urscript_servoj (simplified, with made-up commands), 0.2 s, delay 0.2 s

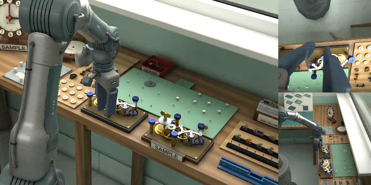R joints -1 16 114 0 50 38, 495 11 56, 0 0 -100, 60 80 0, 30. Torso joints 25. Base. Camera -617 -438 934, 79 24 -56, 32 -95 5
servoj([-0.0258, 0.2792, 1.9827, -0.0035, 0.8801, 0.6673])
rq_move(171)
set_torso([0.025])
set_base([0.000, 0.000, 0.0000])

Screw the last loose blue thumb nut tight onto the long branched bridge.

servoj([-0.0259, 0.3225, 1.9169, 0.0031, 0.8971, 0.6607])
set_base([0.000, 0.000, -0.0002])
